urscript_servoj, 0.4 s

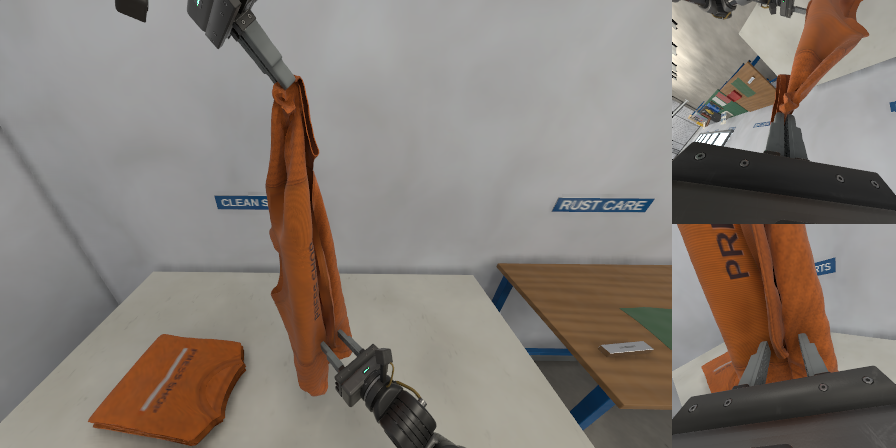R joints 19 24 -65 120 22 -29 -162, 484 20 333, 76 65 -6, 65 -76 0, 40. L joints 149 19 -104 66 -72 59 111, 516 89 865, 22 -57 -79, 79 58 -20, 3. Torso joints 933. Base. Head 2 30. Camera 141 3 854, 86 3 -50, 3 -100 0
servoj([0.3257, 0.4130, -1.1407, 2.0924, 0.3903, -0.5017, -2.8191]) # right
rq_move(162) # right
servoj([2.6009, 0.3253, -1.8087, 1.1487, -1.2604, 1.0281, 1.9302]) # left
rq_move(248) # left
set_torso([0.933])
set_base([0.000, 0.000, 0.0000])
set_head([0.0347, 0.5252])

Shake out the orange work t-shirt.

servoj([0.3327, 0.4045, -1.1401, 2.0780, 0.3850, -0.5005, -2.8134]) # right
rq_move(169) # right
servoj([2.6006, 0.3262, -1.8070, 1.1487, -1.2603, 1.0276, 1.9319]) # left
set_base([0.000, 0.000, 0.0003])
set_head([0.0350, 0.5268])
